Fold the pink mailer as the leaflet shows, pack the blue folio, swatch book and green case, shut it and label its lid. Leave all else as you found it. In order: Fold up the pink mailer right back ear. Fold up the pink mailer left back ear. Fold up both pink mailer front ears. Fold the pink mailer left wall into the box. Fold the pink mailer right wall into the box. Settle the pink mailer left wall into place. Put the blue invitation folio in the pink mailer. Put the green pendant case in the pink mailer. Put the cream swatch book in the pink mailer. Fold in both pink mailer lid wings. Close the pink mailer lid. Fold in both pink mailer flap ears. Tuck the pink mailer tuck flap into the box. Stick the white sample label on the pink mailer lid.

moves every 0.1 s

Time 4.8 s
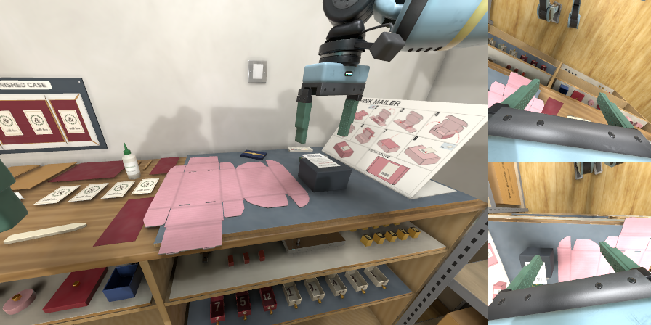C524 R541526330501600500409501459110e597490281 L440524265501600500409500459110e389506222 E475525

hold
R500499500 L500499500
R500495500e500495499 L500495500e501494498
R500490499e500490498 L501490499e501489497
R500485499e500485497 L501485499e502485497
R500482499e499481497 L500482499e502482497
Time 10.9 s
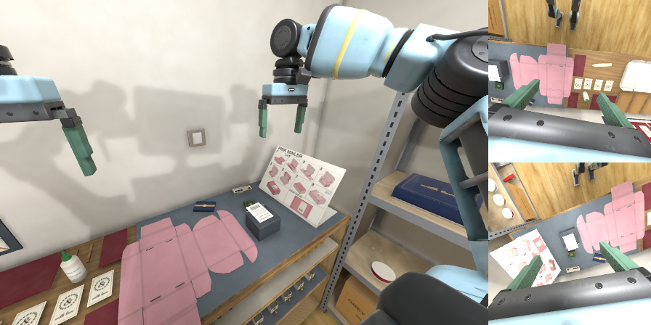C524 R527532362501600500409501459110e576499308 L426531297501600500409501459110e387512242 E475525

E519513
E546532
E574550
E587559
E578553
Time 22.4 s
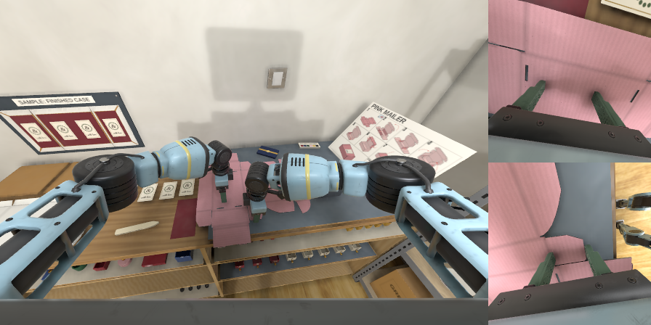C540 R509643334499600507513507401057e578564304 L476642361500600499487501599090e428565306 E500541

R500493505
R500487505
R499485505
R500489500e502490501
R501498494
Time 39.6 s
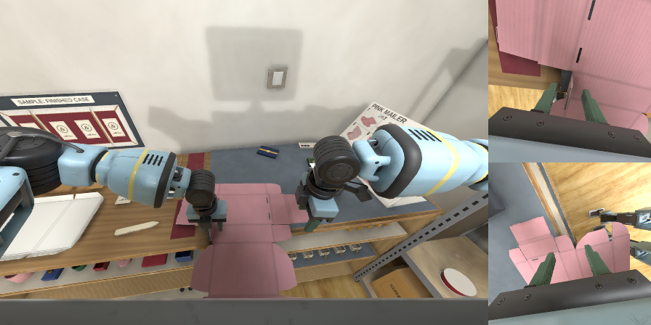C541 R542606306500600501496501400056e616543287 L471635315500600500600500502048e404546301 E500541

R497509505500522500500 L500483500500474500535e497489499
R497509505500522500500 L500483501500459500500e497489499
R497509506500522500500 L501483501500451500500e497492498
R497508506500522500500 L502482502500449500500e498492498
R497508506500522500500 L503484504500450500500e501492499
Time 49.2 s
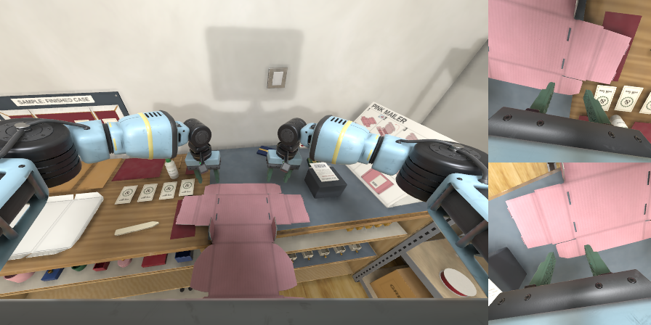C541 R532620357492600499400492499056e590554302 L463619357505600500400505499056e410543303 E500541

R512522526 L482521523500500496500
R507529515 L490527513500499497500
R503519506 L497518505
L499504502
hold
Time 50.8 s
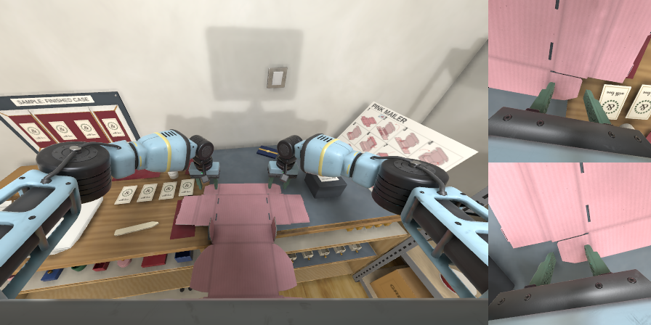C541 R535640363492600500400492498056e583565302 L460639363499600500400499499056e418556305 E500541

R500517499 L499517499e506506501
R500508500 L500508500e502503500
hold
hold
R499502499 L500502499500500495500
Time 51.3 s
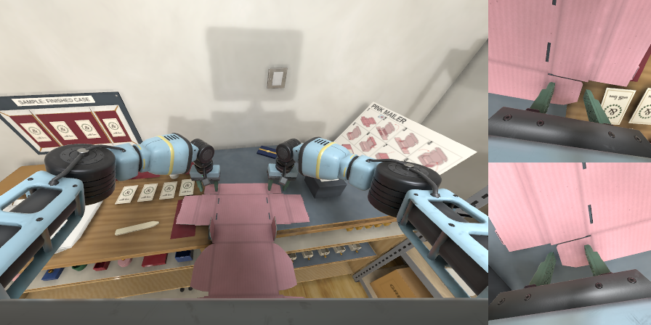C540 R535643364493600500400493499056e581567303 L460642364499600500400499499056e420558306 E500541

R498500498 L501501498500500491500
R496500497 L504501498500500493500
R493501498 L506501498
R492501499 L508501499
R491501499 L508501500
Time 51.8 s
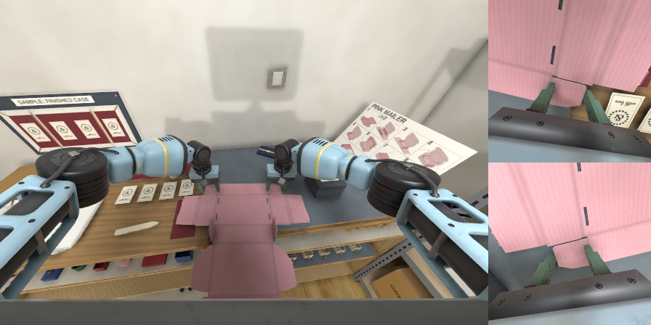C540 R533643363493600500400493498057e581567303 L462643363508600500400508499056e416559305 E500541

hold
R494501499500500501500
hold
hold
R494497499 L504496500
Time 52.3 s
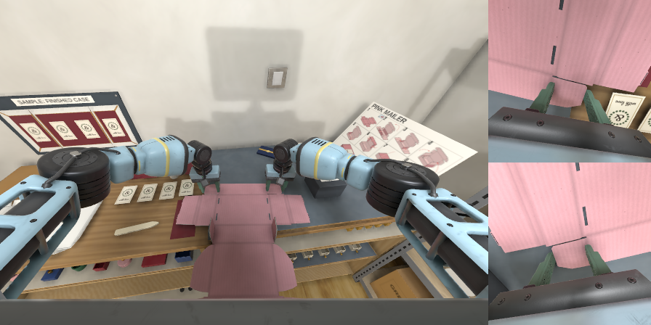C541 R533643363494600500400494499058e580567303 L462643362507600500400507498057e417559305 E500541

R494493499 L504492500
R493486500e501490502 L506486501
R493484499 L506484500
R498489499 L501490499
R505499499 L494499499
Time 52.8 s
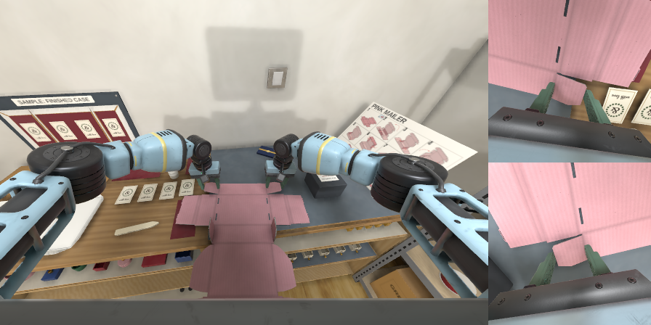C541 R533638363493600500400493499056e582563303 L462637362507600500400507499056e416556305 E500541

R507511500 L492510500
R504517501 L496517501
R498514500 L502515500
R495505500 L506507500
R494501500 L507501501
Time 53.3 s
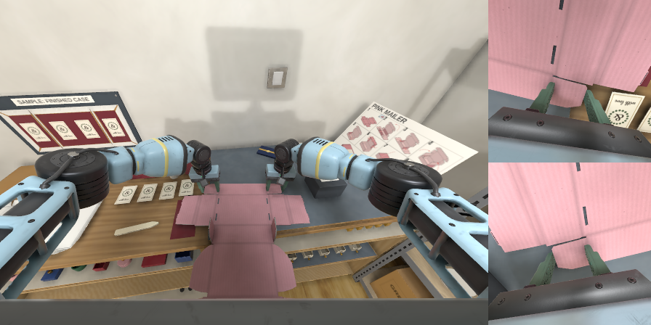C541 R533643363493600500400493499056e581566303 L462643363508600500400508499057e416560304 E500541

R495500500 L505500500
R495495500500500502500 L505495500500500498500e500494501
R494488499500500504500 L505487500500500496500
R491479499500500506500 L509479500500500494500
R487475499500499508500 L513475499500501493500
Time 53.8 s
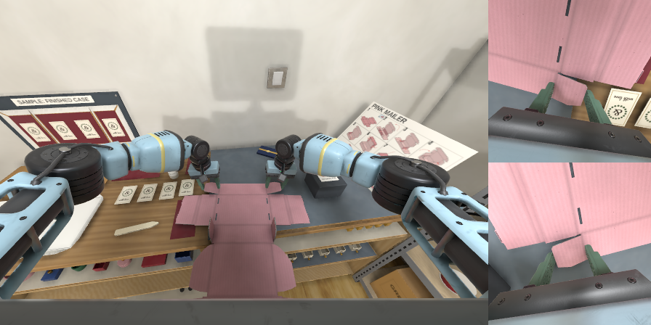C541 R532637363488599500401488499057e583565303 L463636363512599500401512498058e415557304 E500541

R480474499500499509500 L519475499500501491500
R475477499499500510492 L525477499500500490492
R474483500499500510500e496495502 L526483500500500490500
R474488500500500509488 L527488501500500491492
R472496500500500508500 L528497500500500492500
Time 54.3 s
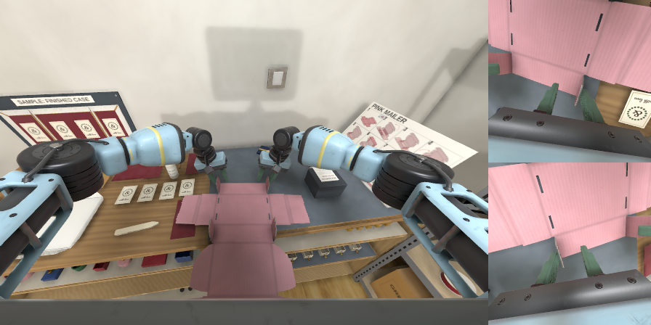C541 R519628362472596500404472499042e583562303 L476627363528596501404528499043e414555304 E500541

R472504499500500508494 L528504500500500491494
R475513500500500508500 L525513500500500492500
R480519500500500506500 L520519501500500494500e512513501
R486523500 L515523500
R490523500 L510523500
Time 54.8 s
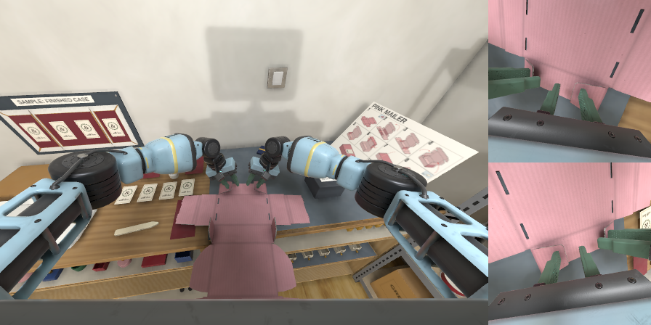C541 R508636362463593499407463499036e576569303 L487635363537593500407537499037e421561305 E500541

R495520500 L505519500
R498515499 L502515500
R500509500 L500509500
R501506499 L499507499
R505493496499500498500 L496494496499500502500
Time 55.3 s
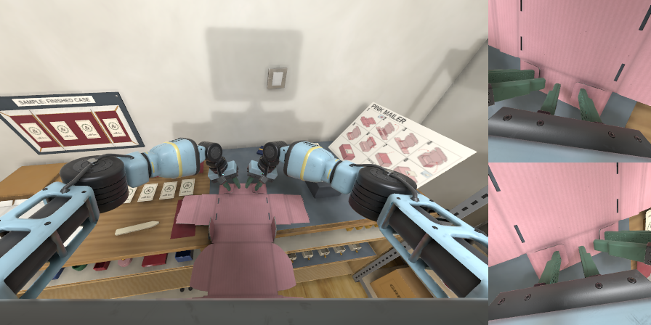C540 R507639363463593500407463499035e573571303 L488638363537593501407537499035e423564305 E500541

R510480491499500496500e520483502 L490480491499500504500
R520472481500500493500 L480472481500500507500
R525473474501500491500 L474474473501500509500
R518487480500500493500 L482488480500500507500e482480496
R507497493 L493497493e496491499
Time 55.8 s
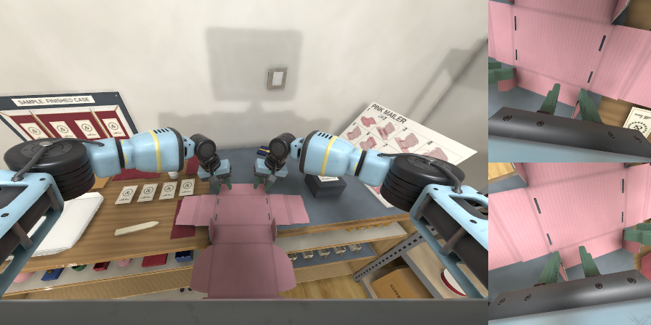C540 R516629354474597501403474499036e586562303 L479628354526597501403526499037e411553304 E500541

hold
hold
hold
hold
hold
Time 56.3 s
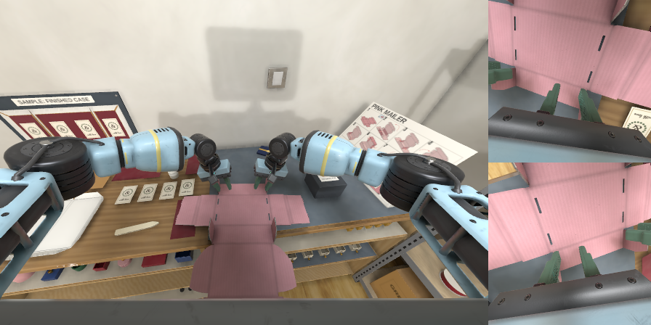C541 R516629353475597500403475499036e586562302 L479628354526597501403526499037e412553304 E500541

hold
R491501486 L500486501
R482501473500497500500 L500474501500502500500
R484500474503480498500 L497478503502512501500
R491501484505462495500e488496504 L494494504503522503500
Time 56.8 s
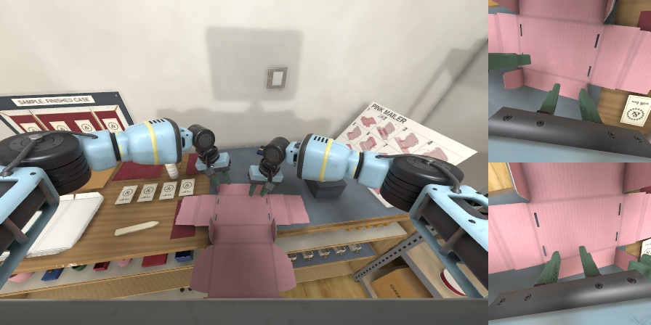C540 R511629345477597498405477479036e586562303 L478621355525597499404524511037e411549304 E500541

R494502490506453493500e483494506 L494502507503527504500
R494501492507451493500e483494505 L493502508503529504540
R495502491506452494500e484495504 L493502508504529504540
R495501491506452494500e485494504 L493501508504529504540
R494501491507451494500e487494504 L494501507504529505528
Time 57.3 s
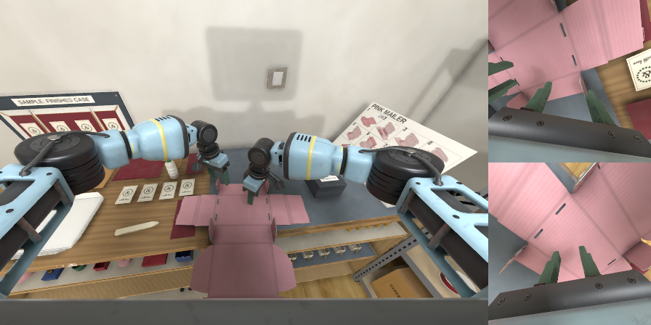C541 R508630341491600495449492414036e578559305 L475622359517598495419517556066e416551305 E500541

R495502491507451494500e489495503 L493502508504529505500
R496503492505451496500e492496502 L493502508504529504500
R496504492503451497540 L493503508504529504500
R497507491502451499540 L494507506503529504500
R497508492501451500540 L496507505504529504500
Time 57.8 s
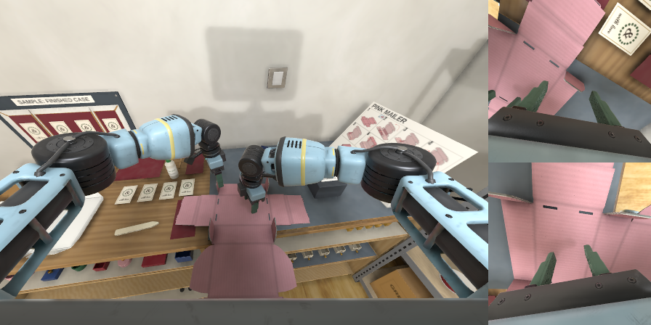C541 R506632335500600501545501411062e574558306 L471624362506600496464506593080e421552306 E500541

R499509494500451500540e499501500 L497509503504529504500e506500501
R498510494500450500529e498500500 L498510502504527504500
R499510496500451500500e498502500 L499509502503519503500
R499512498500452500500e498505500 L500511500501511502500
R499511500500459500500e498505500 L500510500
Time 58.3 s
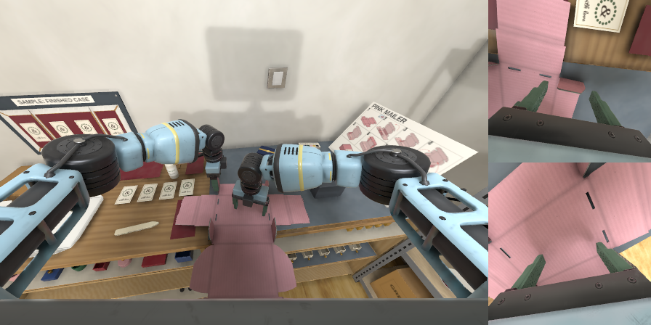C541 R505638333500600500598500480098e573559305 L471629363500600500499500600080e423553306 E500541

R500512500500470500500e498505499 L500511500
R500512500500483500500 L500516500
R500512500 L500520500
R500512500 L500516497
R501510501 L500505495
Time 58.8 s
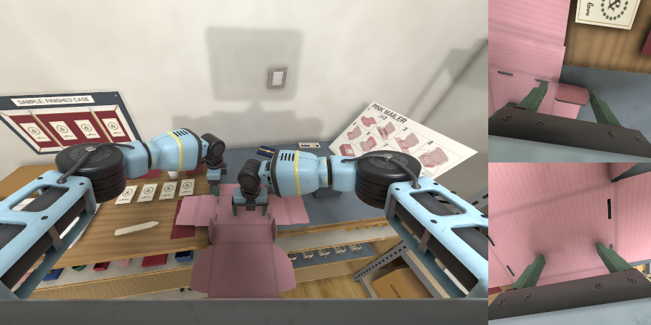C541 R505643333500600500600500501098e572562305 L471636363500600500499500600080e425558306 E500541

R501508501 L500500494
L500500495
L500498495498500500500
L500494494496500500500
L501489491494500500500
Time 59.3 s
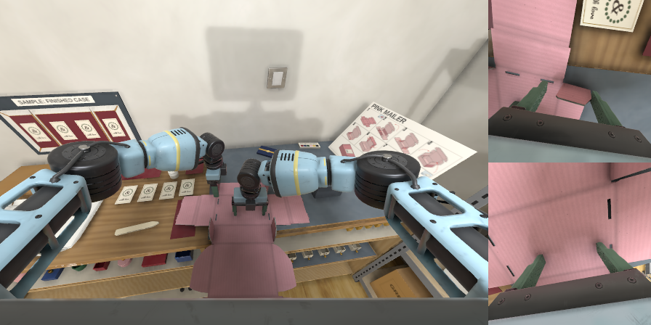C541 R505643333500600500600500501098e572562305 L470635361500600499499501600082e423557306 E500541

R501508501 L501485488491500500500
L501484484489500500500
L500484481489501500500
L500487478488501500500
L501491476487500500500
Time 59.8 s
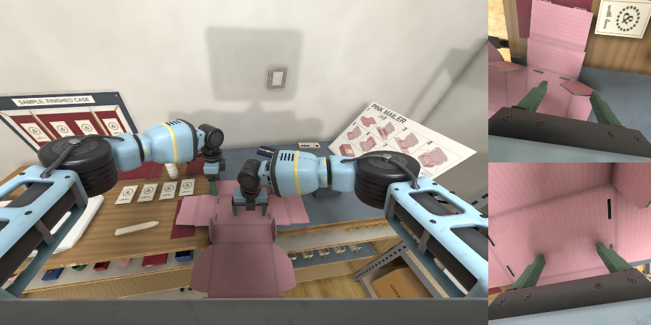C540 R505643334500600500600500501098e572563306 L471625353500599483499517599081e422553307 E500541

L501495475487500500500e498498500
L500499475487500500500
L500502475487500500500
L500504477488500500500
L500505482491501500500
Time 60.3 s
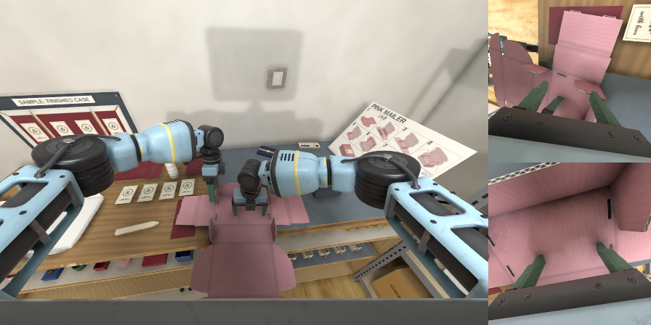C540 R505643333500600500600500501098e572563306 L471623342500594466498534594079e420553307 E500541

L499505488
hold
L500504498
hold
hold
R500502500
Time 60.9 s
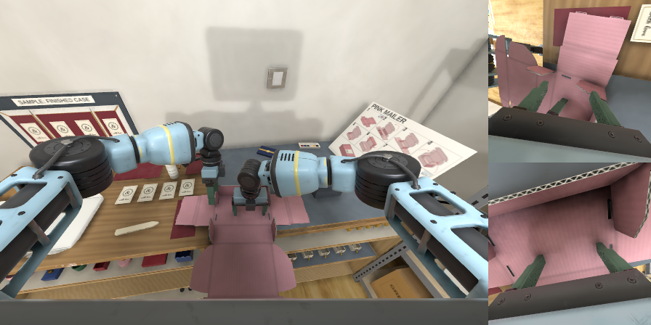C540 R505643333500600500600500501098e572562306 L471623340500594465499535594079e419553306 E500541

R502495500501501501460 L499505499498500500503
R515488500503501501460 L499505499498500500503
R529484501508500501460
R537488502518500500460 L499505499498500500500
R538494501527500499472
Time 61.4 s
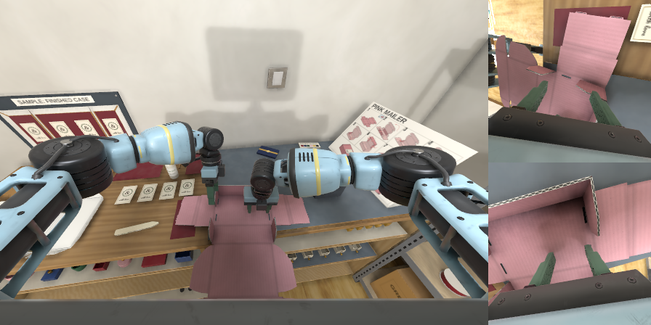C540 R515638333500599514600500501049e585557303 L471623340500593464499536593081e419553306 E500541

R530498493531500500500e532488490
R521499483531500500500e520498492
R511500476530500500500
R504501472530500500500
R500501469529500500500
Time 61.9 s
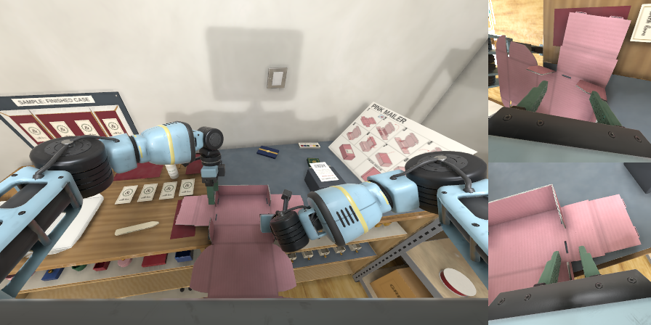C540 R525637323499576565600500501036e594561300 L471623340501593464499536593081e419554306 E500541

R499500468526500500476
R499500478517500501500
R499500492
hold
R499501501500500499488
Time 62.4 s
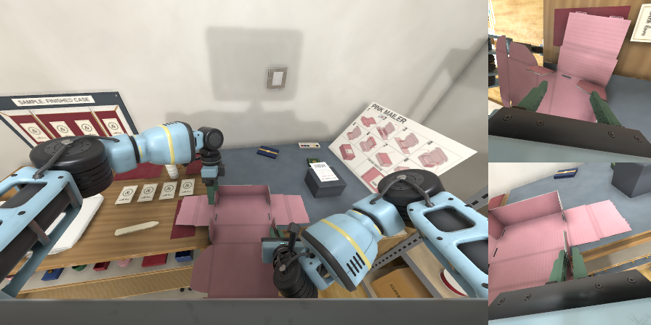C540 R525636314498557582600501502012e588571300 L471623340501593464499536593081e419553306 E500541

hold
hold
hold
hold
R501500501495501500500
R501499503489501499500
